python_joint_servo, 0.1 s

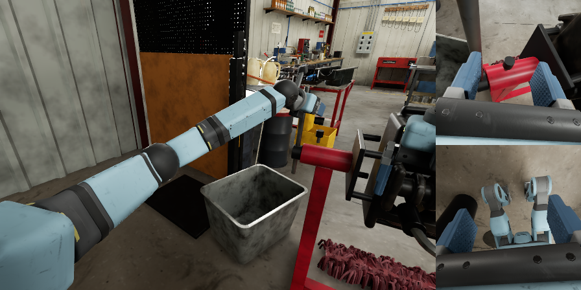R joints 105 18 -84 98 -74 98 -97, 511 -3 1033, 0 0 -100, 0 -100 0, 94. L joints 76 30 -52 68 45 -49 22, 905 289 1027, 89 -19 -41, -19 -98 3, 66. Torso joints 118. Camera 138 59 1222, 70 58 -41, 64 -77 0
right.servo_j([1.839, 0.306, -1.465, 1.714, -1.288, 1.714, -1.700])
right.gripper.move(0.094)
left.servo_j([1.322, 0.525, -0.909, 1.178, 0.787, -0.856, 0.390])
left.gripper.move(0.066)
torso.move(0.118)

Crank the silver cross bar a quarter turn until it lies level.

left.servo_j([1.327, 0.572, -0.870, 1.152, 1.033, -0.785, 0.122])
